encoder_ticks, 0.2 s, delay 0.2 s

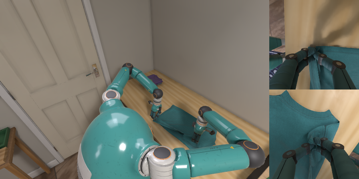R joints 101 55 -84 103 96 -80 -135, 452 -126 797, -17 0 -99, -91 -39 16, 0, tips 0 -7 145, 12 5 145, -12 6 146. L joints 109 70 -99 126 -89 67 82, 370 186 791, -13 0 -99, 99 9 -13, 0, tips 0 7 145, 12 -4 146, -12 -4 146. Torso joints 406. Base. Camera -89 -435 1654, 36 72 -59, 84 -52 -12
3203,2676,1098,3214,3140,1135,517,0,0,-7,145,12,5,145,-12,6,146,3286,2848,917,3481,1038,2815,2981,0,0,7,145,12,-4,146,-12,-4,146,406,0,0,2048

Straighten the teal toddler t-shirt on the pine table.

3199,2670,1097,3204,3135,1137,501,0,0,20,127,12,-15,134,-12,-16,134,3284,2847,917,3480,1037,2814,2986,0,0,-21,127,12,18,134,-12,19,133,406,0,0,2048
